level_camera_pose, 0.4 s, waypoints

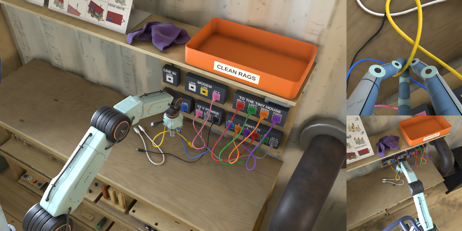R -1 1196 1114, 4 98 17, 13 -17 98, 0, tips 0 -6 148, 6 3 150, -5 3 149. Base. Camera 1298, 0 70 72, 100 0 0
R500799529504598517513483598000t500500500i500500500m500500500 B500500500

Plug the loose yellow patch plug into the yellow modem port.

R486788522495599516462483591007t500513493i482490489m517490489
